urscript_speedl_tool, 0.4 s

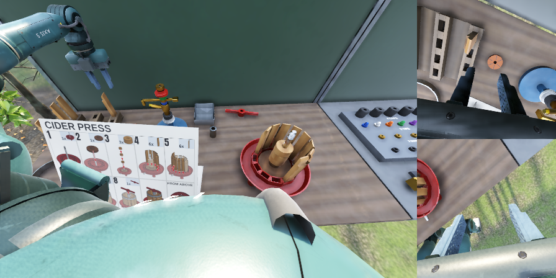R 477 225 65, 10 96 25, 93 0 -37, 66. L -411 324 544, -1 100 0, 98 1 20, 36. Base. Head 22 50. Camera 535, 0 77 64, 100 0 0

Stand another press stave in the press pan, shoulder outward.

speedl(in_tool([0.000, 0.000, 0.000, 0.00, 0.00, 0.00]), a=5) # right
rq_move(101) # right
speedl(in_tool([0.000, 0.000, 0.000, 0.00, 0.00, 0.00]), a=5) # left
rq_move(172) # left
set_base([-0.060, 0.104, -0.102])
set_head([0.00, 0.00])
